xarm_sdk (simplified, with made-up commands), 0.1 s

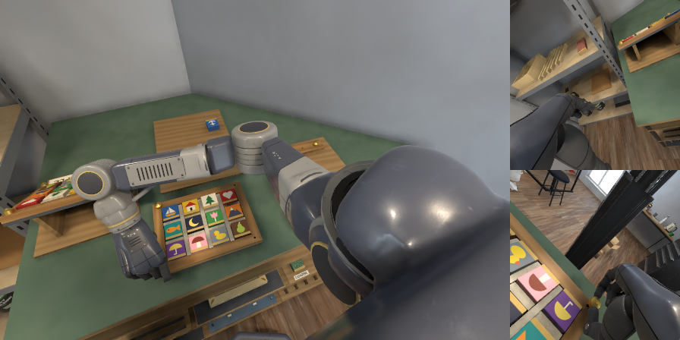R 371 -30 39, -3 0 -100, -99 14 3, 6, tips 18 32 106, 18 61 108, 6 45 64, -10 41 57, -22 41 52. L 373 342 204, 0 0 -100, -100 0 0, 96, tips 15 12 123, 21 -106 124, 4 -106 125, -13 -107 122, -28 -104 102. Base. Head -43 49. Camera 90 -51 590, 48 -45 -75, -68 -73 0
right.set_servo_cartesian([370.5, -29.8, 39.3, 178.0, 0.0, -97.8])
right.set_gripper_position(54)
right.move_thumb(17.6, 31.7, 106.0)
right.move_index(18.3, 61.1, 107.8)
right.move_middle(6.3, 44.6, 64.0)
right.move_ring(-10.4, 41.4, 57.2)
right.move_little(-21.8, 41.4, 51.8)
left.set_servo_cartesian([373.2, 342.0, 203.8, 179.9, -0.1, -90.0])
left.set_gripper_position(850)
left.move_thumb(15.1, 12.0, 123.1)
left.move_index(21.1, -105.7, 124.2)
left.move_middle(4.0, -106.2, 125.3)
left.move_ring(-12.5, -106.9, 121.5)
left.move_little(-28.1, -104.4, 102.2)
base.move(0.0, 0.0, 0.0)
head.move(-42.8, 49.0)

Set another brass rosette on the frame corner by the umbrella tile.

right.set_servo_cartesian([370.2, -30.4, 36.4, 178.0, 0.0, -97.8])
right.set_gripper_position(21)
right.move_thumb(17.2, 33.3, 104.8)
right.move_index(19.0, 56.8, 105.7)
right.move_middle(6.3, 44.6, 63.9)
right.move_ring(-10.6, 41.6, 57.1)
right.move_little(-21.3, 41.0, 52.4)
left.set_servo_cartesian([373.3, 341.6, 203.8, 179.9, 0.0, -90.0])
base.move(0.1, 0.1, 0.0)
head.move(-42.7, 49.0)
